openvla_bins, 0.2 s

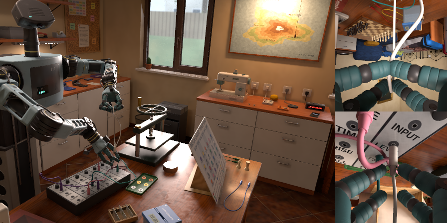R -261 237 1335, 59 76 26, -2 -31 95, 12, tips 19 -13 131, 19 15 131, -19 15 131, -19 -13 131. L -255 -5 1270, 21 74 -64, 96 -3 28, 0, tips 19 4 110, 19 -6 110, -19 -6 129, -19 7 129. Base. Camera 1509, 6 -95 -30

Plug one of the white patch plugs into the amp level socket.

128 128 128 128 128 128 9 128 130 128 128 126 128 128 126 128 128 130 128 128 128 128 128 128 128 0 128 128 128 128 128 128 128 128 128 128 128 128 128 128 128
